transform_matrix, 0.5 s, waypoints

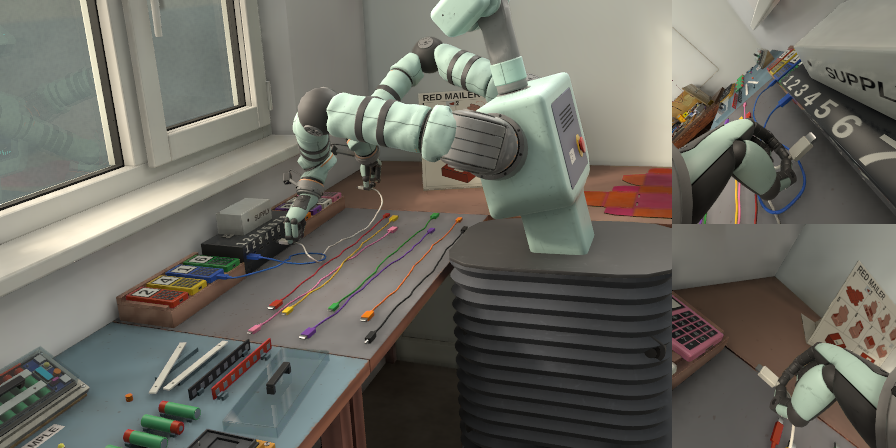R 518 -239 67, 11 -1 -99, -7 -100 0, 0, tips 14 32 91, 16 43 92, 5 38 52. L 559 117 35, 11 1 -99, 8 -100 0, 0, tips 14 -35 91, 15 -46 93, 6 -38 53. Base. Camera -239 1489 573, 43 -85 -30, -90 -42 -8
right matrix: 0.991 -0.073 0.112 0.518 -0.073 -0.997 -0.008 -0.239 0.112 0.000 -0.994 0.067; gripper: 0.000; thumb: 0.014 0.032 0.091; index: 0.016 0.043 0.092; middle: 0.005 0.038 0.052
left matrix: 0.990 0.084 0.113 0.559 0.084 -0.996 0.005 0.117 0.113 0.004 -0.994 0.035; gripper: 0.000; thumb: 0.014 -0.035 0.091; index: 0.015 -0.046 0.093; middle: 0.006 -0.038 0.053
base: 0.000 0.000 0.000

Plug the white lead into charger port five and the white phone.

right thumb: 0.017 0.048 0.081; index: 0.020 0.028 0.080; middle: 0.005 0.038 0.053
left matrix: 0.994 -0.003 0.112 0.566 -0.003 -1.000 -0.004 0.117 0.112 0.004 -0.994 0.035; thumb: 0.021 -0.062 0.065; index: 0.023 -0.019 0.065
